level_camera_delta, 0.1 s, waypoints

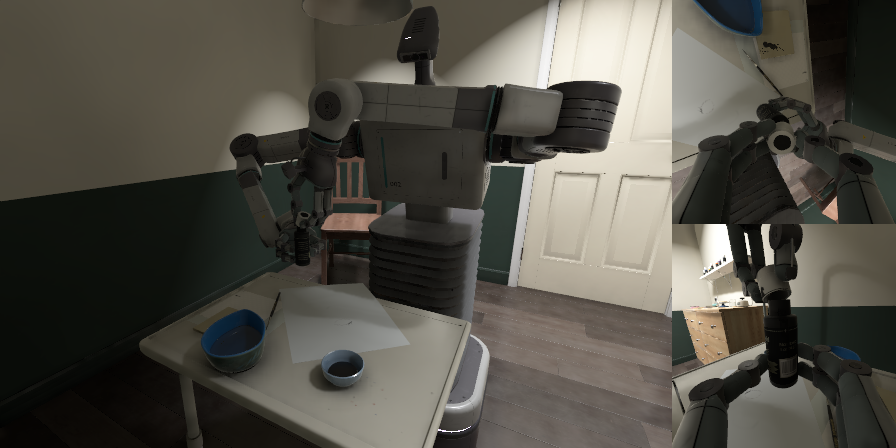R -76 256 688, 19 0 -98, -98 0 -19, 25, tips 0 -23 145, 12 20 146, -12 20 146. L -68 172 674, -29 91 29, -65 -41 64, 19, tips 0 18 145, 12 -17 146, -12 -19 146. Camera 380, 0 27 96, 100 1 0

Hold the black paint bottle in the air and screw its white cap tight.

R500500499500500500485t500529487i500479491m500479491 L497503504500500500484t500489496i500508497m500510496
